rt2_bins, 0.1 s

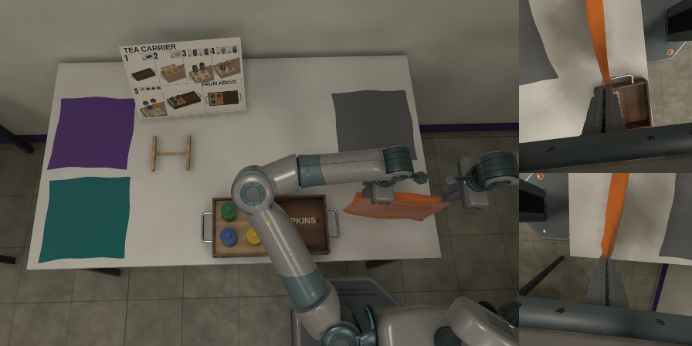R 435 -122 293, 0 0 -100, 100 -5 0, 2. L 451 114 293, 0 0 -100, -100 5 0, 2. Base. Camera 141 436 1417, 32 0 -95, -1 -100 0

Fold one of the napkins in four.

0 128 128 128 128 128 128 247 128 128 128 128 128 128 251 128 128 128
